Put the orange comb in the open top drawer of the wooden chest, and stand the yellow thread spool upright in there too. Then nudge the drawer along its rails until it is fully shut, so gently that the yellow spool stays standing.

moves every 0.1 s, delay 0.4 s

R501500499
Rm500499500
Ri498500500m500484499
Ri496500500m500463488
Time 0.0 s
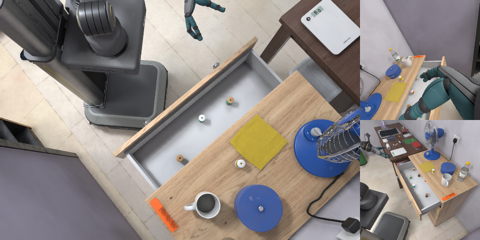C579 R521689356576545452437532429080t513490603i518589604m503590605e433680430

Ri496500500m501452468
Ri497500500m502463463
Rm502482472
Rm501495487
Rm500498494
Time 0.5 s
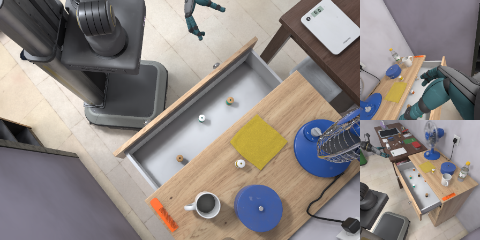C579 R521689356576544452437531429079t513490603i516589604m503573604e433680430

Rm500500495
R500499498
R501496497
R501490494501499499500e499491495
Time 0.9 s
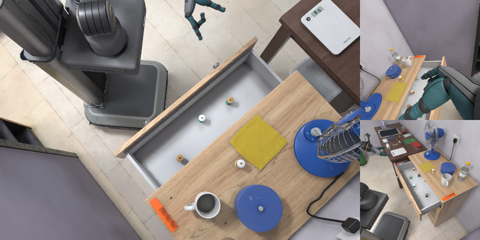C579 R521689356576544452437531429060t513490603i513589604m505536566e433680430

R502483491502498497500e498484491
R503475486502497496500e496477486
R503469479502497495500e497472481
R502464471503497495500e497468475
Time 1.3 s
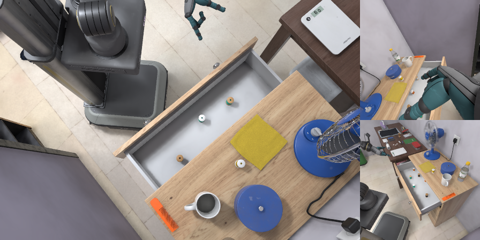C579 R521689356576544452437531429061t513489603i513589604m505537562e433680430

R501461461503498494500e498464469
R498460450503499494500e498462462
R496462437503500494500e499461455
R492467425504501494500e501462449
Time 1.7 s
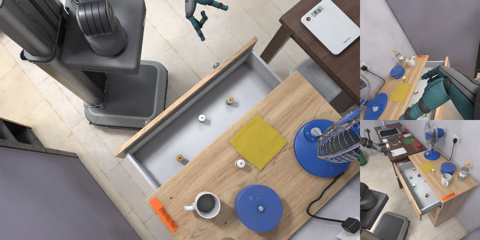C579 R522680351579542456440536428061t513489603i513589604m505537562e432673426

R489476413503503495500e503464443
R485488403503504498500e506469437
R482503395502506501500e509475432
R478518390502507504500e512481428
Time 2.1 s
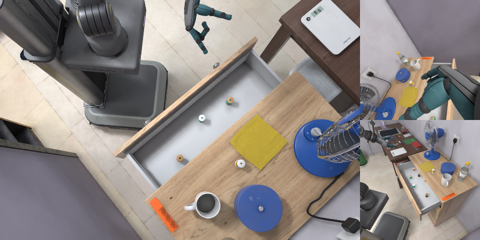C579 R521666334582539459444543429061t513489603i513589604m505537562e432660414

R474533388502507506500e514488427
R471548390502507509500
R468562396501507513500
R465572405500506516500
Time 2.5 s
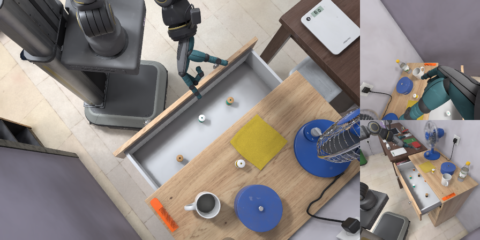C579 R517662305582538457442547433061t513489603i513589604m505537562e433648392

R464579415500504518500e520517436
R463582427501502520500e522522442
R465582438501501521500
R466579450501500522500
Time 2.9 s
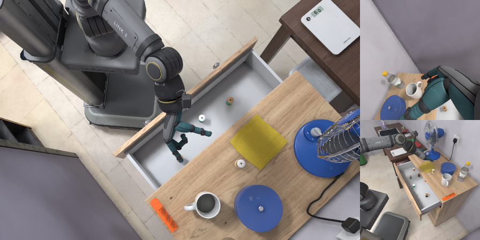C579 R506680263572550451431541440061t513489603i513589604m505537562e439646366

R468573460501498521500
R471565469501497519500
R474556476501497517500
R479546482501497514500
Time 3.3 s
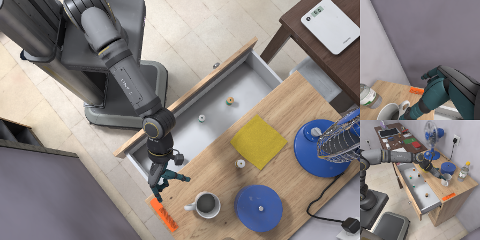C579 R494705240559564451423527442061t513489603i513589604m505537562e446653345

R484536488501497511500
R489524493500497508500
R493514497
R498505499
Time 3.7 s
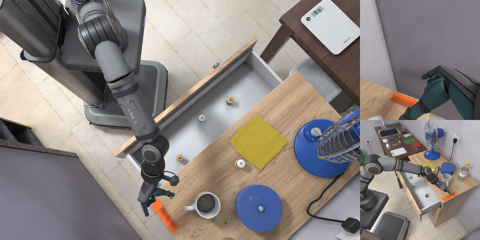C579 R482731227542578454420507440061t513489603i513589604m505537562e451662332

hold
hold
hold
hold
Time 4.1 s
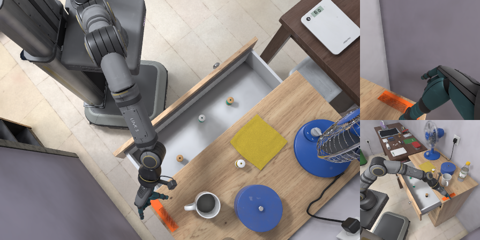C579 R478740224536582455422500438061t513489603i513589604m505537562e454667328

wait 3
R502501500t500505501i500496501
R502503499t500509500i499491499
R504507497t500511496i500488495
R505511495t500513489i500487488
R507514493t500512487i500489488
R508516493t500509492i500494494
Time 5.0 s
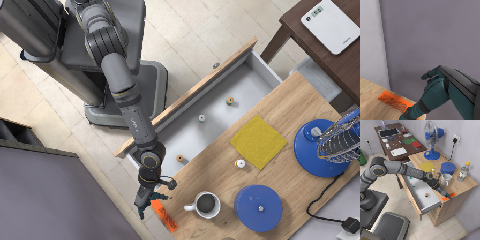C579 R478740224536582455422500438057t513492604i513586605m505537562e454667328

R508517492500500501500t500505499i500496499m500500499
R508517492t500499499i500500498m500500501
R508518492t500500499i500500499m500500501
R508517492t500508497i501493498m500500499
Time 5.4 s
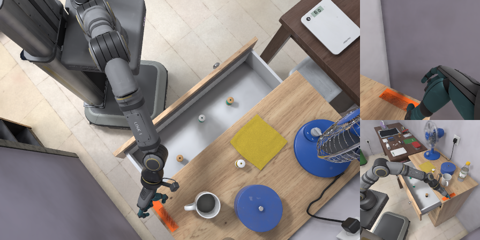C579 R480744222536582455422500438033t513508594i513570593m505537562e455670326

R508517492t500501498i500499499m500500499
R508517492t500505499i501493498m500500498
R508516493t500498499i500503500m500500501
R507515493
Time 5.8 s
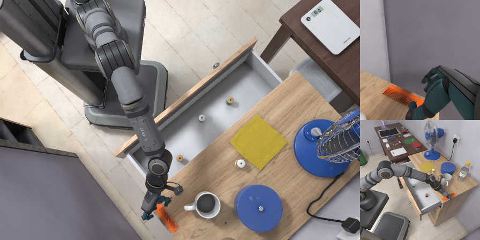C579 R483750220535582455422500438030t513510592i513568592m505537563e458676323

R506511495i499504501
R504508496
Rt500499500
hold
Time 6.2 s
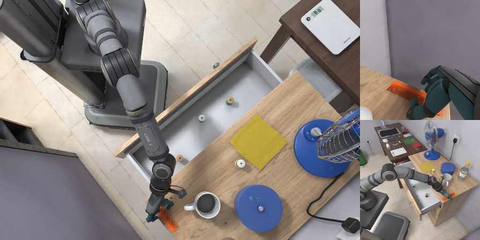C579 R485755217535582455422500438023t513514591i514563591m505537561e460682320

hold
Rt500502500i500497500
R500502500i500497499
R500504500t500506499i501493498m500500498
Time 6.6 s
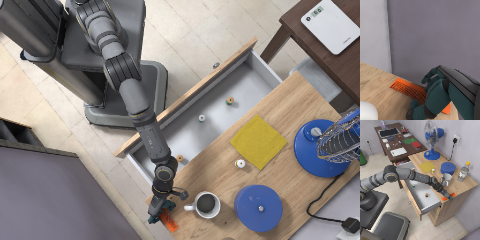C579 R487759215535582455422500438027t513512590i513567592m505537562e461686318

R501506500t500501500i500499500m500500499
R501506500500499500500t500504500i500496500m500500499
R500506500t500499501i499502501m500500501
R500506500i500502500
R500500500
hold
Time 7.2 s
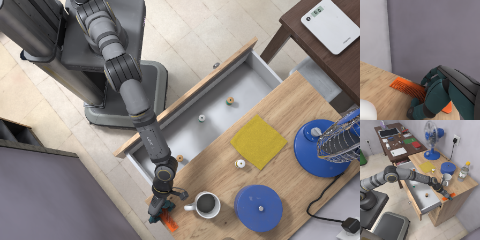C579 R487760215536582455422500438022t513515590i514562590m505537562e461687318

R501499500
Rt499498500
hold
hold
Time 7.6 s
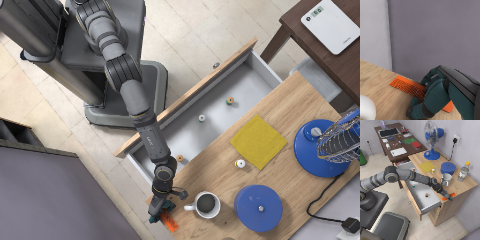C579 R487761215536582455423500437022t514515590i514563591m505537562e461687318

Rt499500500i500499500
Rt500504500i500495500
hold
Ri500496500
Rt500503500i500496500
Ri500496500
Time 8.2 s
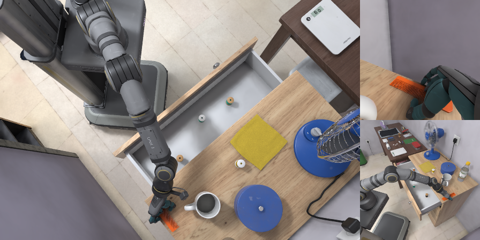C579 R487761215536582456422500437024t513514590i514564591m505537562e461687318

Rt500503500i500496500
Rt500501500
R500500500i500499499
Rt500502499i500498499m500500497
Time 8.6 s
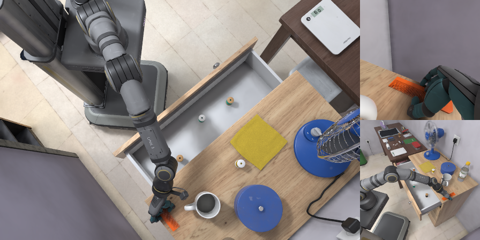C579 R487761215536582456422500437017t514518590i514559591m505537562e461687318

Rt500501499
hold
Rm500500497
R501501500
hold
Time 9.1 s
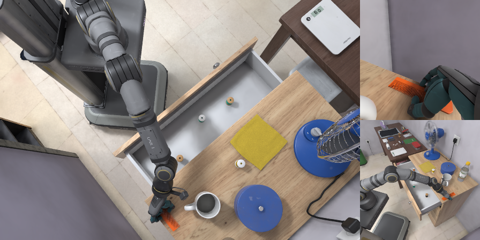C579 R487761215536582456422500437015t514519591i514557591m505537561e461687318

hold
R500500500
hold
Rt500501500
Ri500498500
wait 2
R501498500
R501496500
R502493501
R502491502t500502499i501497499
R502491504
R501492505
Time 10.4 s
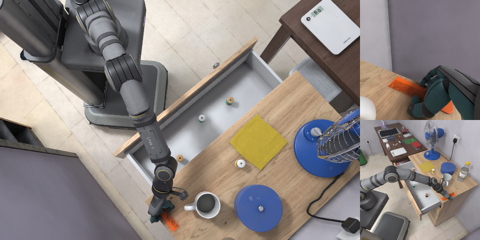C579 R487761215536582456422500437015t514519591i514557591m505537557e461687318

hold
hold
hold
hold
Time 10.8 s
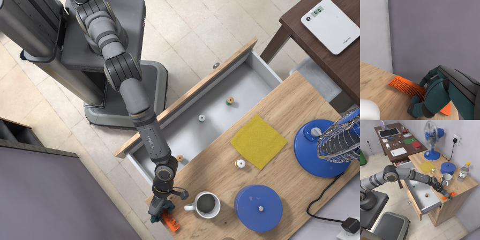C579 R487758216536582456423500437015t514519591i515557592m505537557e461685319

R500497503500503500500
R500494507500506500500
R500490515500510500500
R499489524500515500500
R497490536500519500500
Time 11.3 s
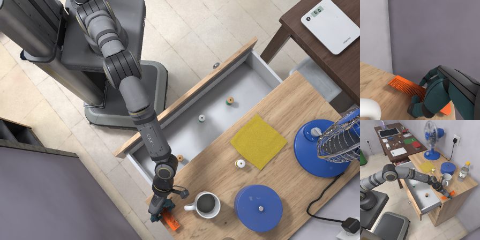C579 R487757217536582456422500437015t514520591i515557592m505537557e461684319

R495493547500522500500
R493496556500523500500
R491499560500524500500t499502499i500496499e508478525
R490501562500523501500t499503499i500495498m500500499
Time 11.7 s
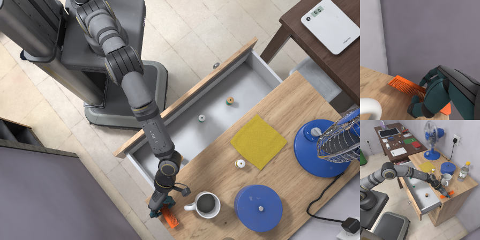C579 R487755220533582453418500443015t514520591i515557592m505537557e463681322

R490504561501523501500m500500498
R492510555501520501500i501494498e518493526
R493517546501517500500e529503529
R495526533501512500500t500504498m500501499e536514527
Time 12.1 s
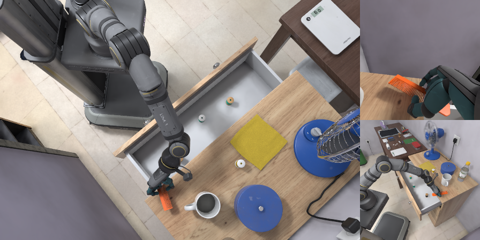C579 R484753238518582445405501469015t514520591i515557592m505537557e467673331

R497534521500508500500e535523520
R498540511t500503498i501495498e532531512
R499544507t500502499i501496499e528535507
R499545505m500499501e525537505
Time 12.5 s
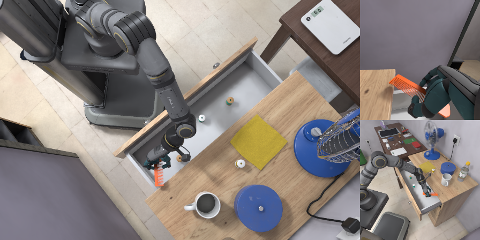C579 R480756257505582443400500492015t514520591i514557592m505537555e472670340

R499546505m500499502e521538503
R499546504i500496498e519540503
R499546504500501500500e516541503
R499543504e512538501
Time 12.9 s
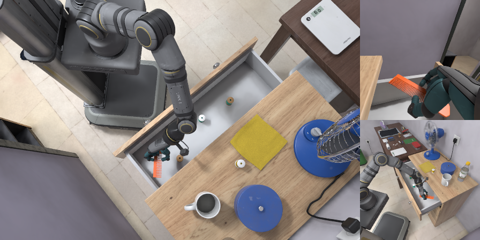C579 R479769263501582442400500499015t514520591i515557592m505538555e484679345

R499539504e509535501
R500530504e506527501
R500521503e504520501
R499511501
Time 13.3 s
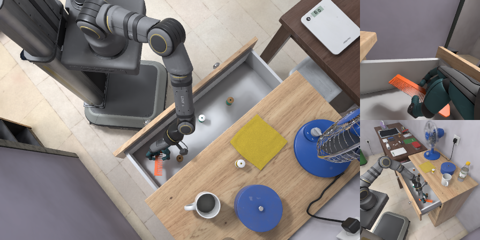C579 R479785264500582442400500500014t514520591i514557592m505537556e491692346

hold
hold
hold
hold
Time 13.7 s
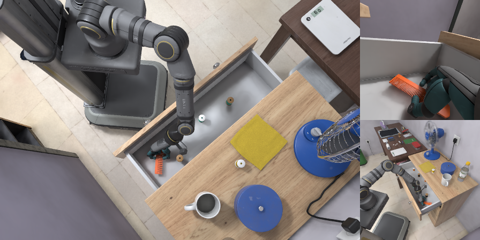C579 R479797265500582442400500500014t514520591i514557592m505537557e493703347

hold
R500501500
R500503500
R500506500e502509502
R500507500e502509503
R501507500e502509504
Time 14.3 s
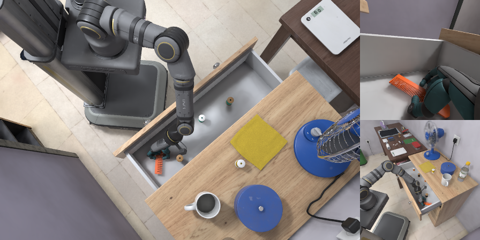C579 R478798265500582442400500500014t514520591i514557592m505537557e493704347

R501507501e502510502
R501507501e502510503
R500499500e499497498
Re499496498
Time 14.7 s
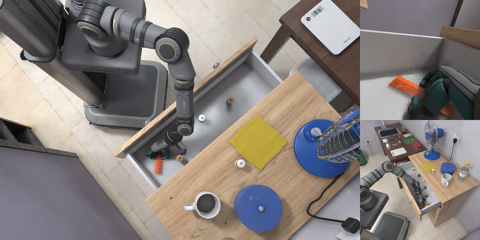C579 R478800265500582442400500500014t514520591i514557592m505537557e494706347

hold
hold
hold
hold
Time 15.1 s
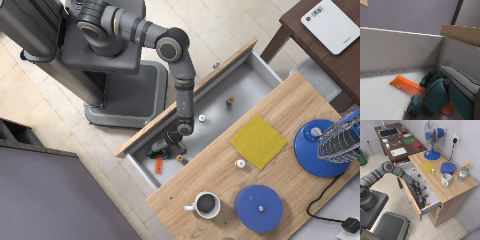C579 R478800265500582442400500500015t515520591i514557591m505537557e494708348

Rt499501499i500498499
Rt500501500i500499500
Rt500499500i500501500
Rt500498500i500502500
Rt500497500i500503500
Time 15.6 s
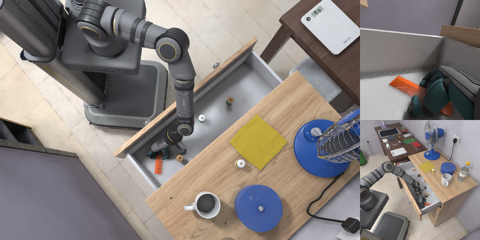C579 R478800265500582442400500500015t515520591i514557591m505537557e494707348

Rt499494500i499506500m500500502
Rt499494500i499508500m500500504
Ri499506500m500500504
Rm500500503
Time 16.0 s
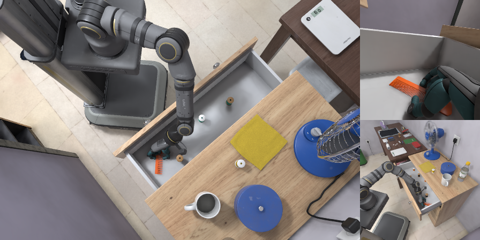C579 R478800265500582442400500500016t514519591i514558592m505537557e494707348

Rm500500502
Re501502502
Rm500500501
Re502504504
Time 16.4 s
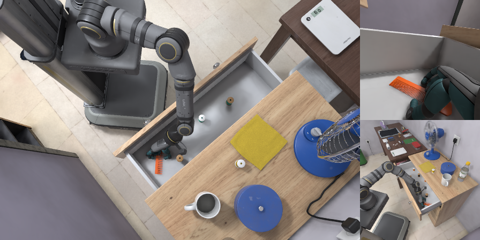C579 R478800265500582442400500500025t513513591i513565592m505537560e494707348

hold
Re502504505
hold
R500497500e502502505
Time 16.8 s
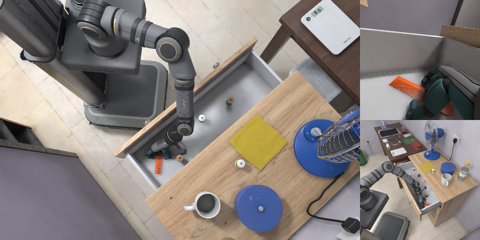C579 R478800265500582442400500500027t513512591i513566592m505537562e494707348

R500492499501499500500e502497507
R499483498500498500500e503492510
R498471495500496500500e503485512
R497460493500495500500e503479516
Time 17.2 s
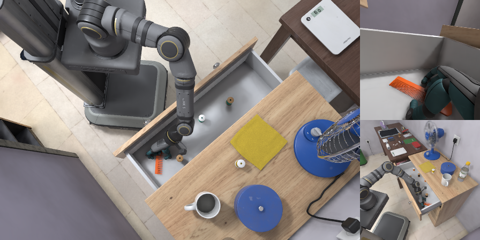C579 R478800265500582442400500500027t513512591i513566592m505537562e495708349

R497451492500494500500e500470513
R499447492499494500500
R502447493499492500500
R511451494498490500500
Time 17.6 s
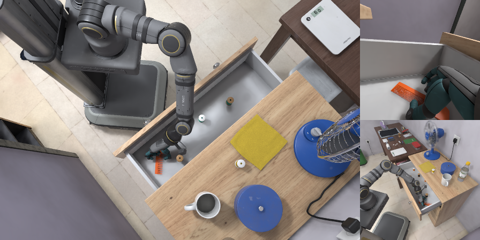C579 R478795265501582443400500498027t513512591i513566592m505537562e496706352

R524456497498486499500
R538462501498483499500
R549467504498480499500
R556470506497478499500
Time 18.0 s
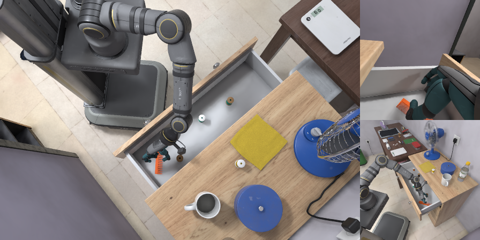C579 R478775262507581442401501489027t513512591i513566592m505537562e495695357

R559472506497477499500
R560472506497477498500
R560472506497477498500
R560472506497476498500
